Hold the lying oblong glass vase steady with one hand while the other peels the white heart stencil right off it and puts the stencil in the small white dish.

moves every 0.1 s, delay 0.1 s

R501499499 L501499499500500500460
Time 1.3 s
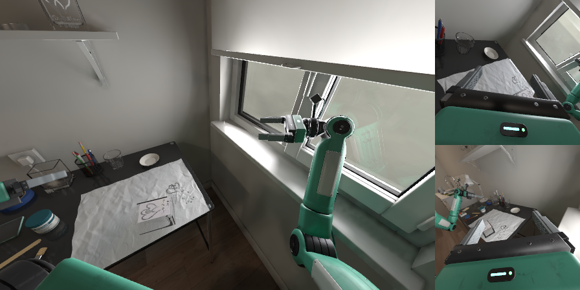C537 R538562362405514528528502596110e572627292 L374589332547532582584457469110e380637230

R498502497500499500500 L502500499500501501460
R493506496500498499500 L505501498499502502460
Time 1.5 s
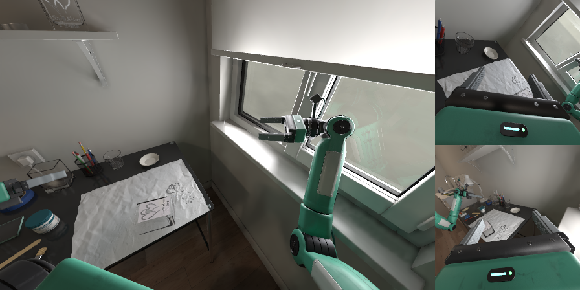C537 R538562362405515528528502596110e572627292 L374589332547532582584457469087e380637230

R484513493500497497500e502507493 L511503498498504505464
R475521489501495496500e508510489 L516506498497506507500
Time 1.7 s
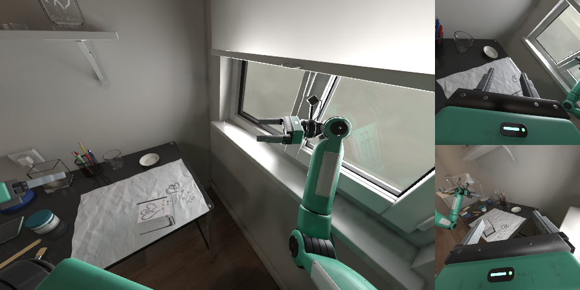C537 R536564361405516526526501596110e572627291 L376589332548534581585458467049e380636230

R468527487501493495500 L521508498495508509500
R465531486500492494500 L524509497494510511500
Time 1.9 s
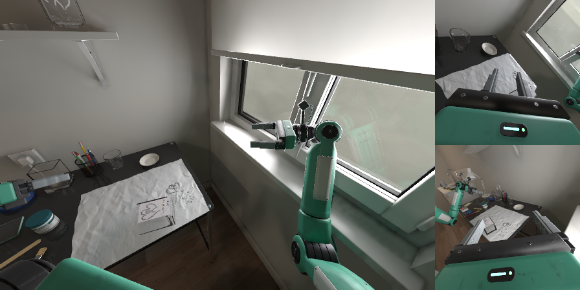C537 R529570359404519522522500597110e573630289 L379591332550539577585462464040e379635230

R462532485500492493500 L525510497494511512500
R462533484501492493500 L525511497494511511500
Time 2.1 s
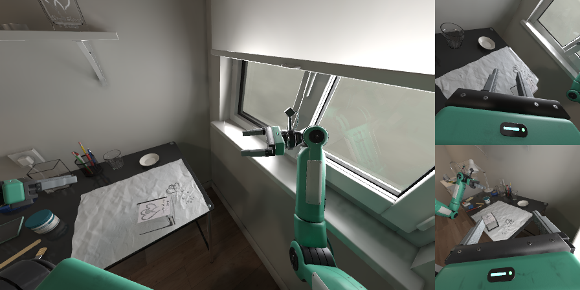C537 R521577356404523516516499599110e572632286 L385593331552547571585468459040e376633229

R462533484501491494500 L524510497495511511500
R462533485500491493500 L524510497495511512500
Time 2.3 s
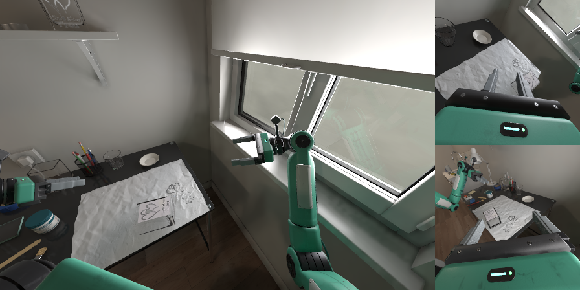C537 R513584353405528510510498599110e569635284 L390596331553554565584473453040e374630229

R462533485500492493500e498506493 L525510497494511512500
R463532485500492493500e504504495 L524510497494510512500
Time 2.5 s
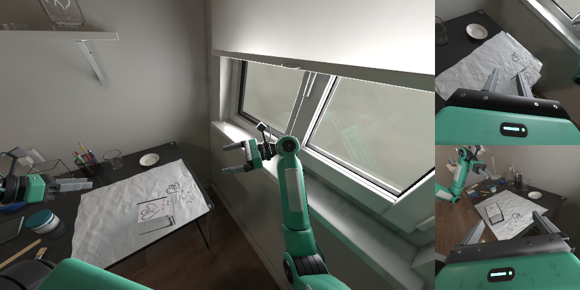C537 R504591350406533504503498600110e566637282 L395598331553562558582479447040e371628230

R464533486500492494500e498504496 L524510497495510511500
R463533485501492494500 L524510497494511511500
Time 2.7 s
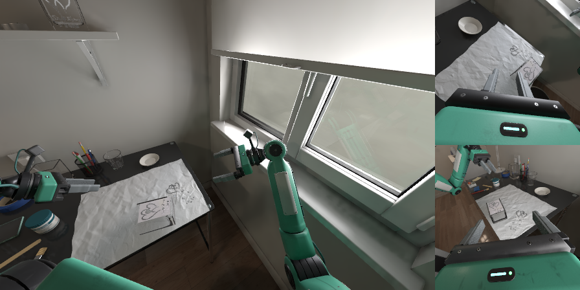C537 R496599347407538498497498600110e567638280 L400601330551569552580484442040e367624231

R462532485501492494500 L523510497494511511500
R463532485500492493500 L523509497494511512500
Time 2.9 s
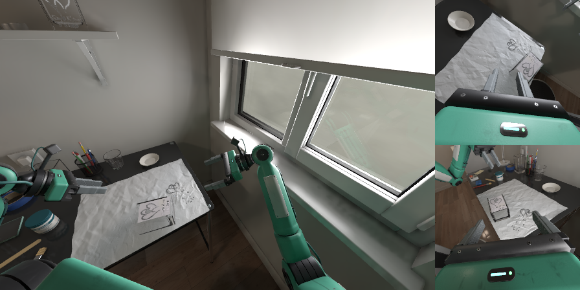C537 R488606344409542493491497600110e565639279 L405603330549575544576487436040e364620234

R464532485500492493500 L523509497494510512500
R463533485500492493500 L523509497495510511500
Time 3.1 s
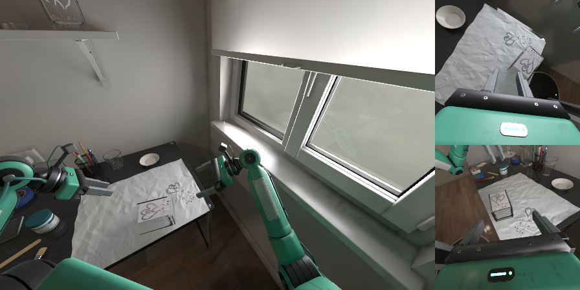C537 R480613341412546487485498599110e562640279 L410605329545581537572491431040e360615237

R465531486501492494500 L522509496495510510500
R468528487501492494500 L519508497495509510500
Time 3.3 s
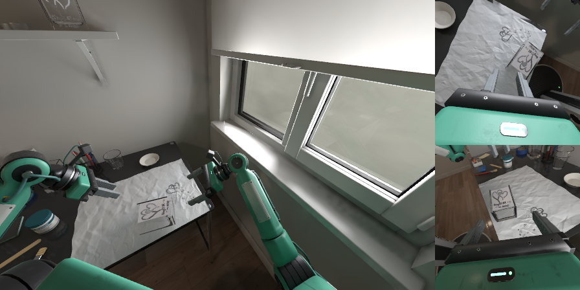C537 R472620338416551482479499598110e559640278 L415607329541586531567494426040e356610241

R475521490500494496500e498493508 L515505498496507508500
R483514493500497497500e504493509 L510503498498505505500
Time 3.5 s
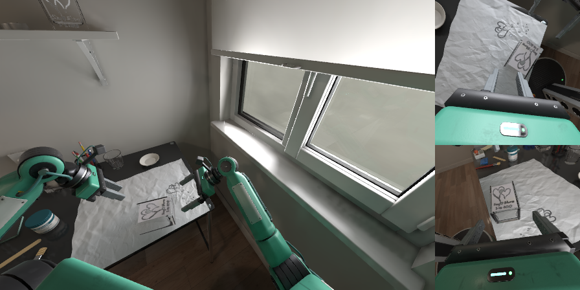C537 R465626335419554477473499596110e556639279 L419609329536590525563496422040e353604246

R493508496e502496505 L506501498499503502500
R497502497501499499500
